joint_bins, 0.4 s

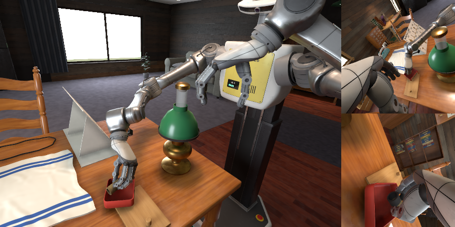R joints 53 32 -55 82 79 -47 -68, 738 -37 827, 48 12 -87, -23 97 0, 22, tips 15 31 134, 25 68 136, 6 69 135, -11 62 131. L joints 57 64 -20 131 89 -88 26, 538 192 1174, 0 0 -100, -66 75 0, 72, tips 11 -6 134, 25 -95 136, 6 -95 135, -11 -96 132. Torso joints 728. Base. Camera 914 454 1317, -57 -72 -40, -79 61 5

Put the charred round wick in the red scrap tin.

126 126 127 124 128 130 124 17 127 128 128 128 128 128 128 128 128 128 128 128 128 128 128 128 128 128 128 178 128 128 128 128 128 128 128 128 128 128 128 128 128 128 128 128
